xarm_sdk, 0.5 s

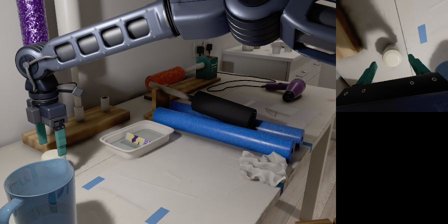R 665 764 85, 1 0 -100, -76 -65 0, 86. Camera -100 561 456, 93 -13 -36, -13 -99 0
arm.set_servo_cartesian([665.1, 764.2, 84.5, -179.8, -0.4, -49.1])
arm.set_gripper_position(664)

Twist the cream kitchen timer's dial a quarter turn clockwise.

arm.set_servo_cartesian([671.6, 675.5, 140.0, -170.2, -0.5, -37.5])
arm.set_gripper_position(788)
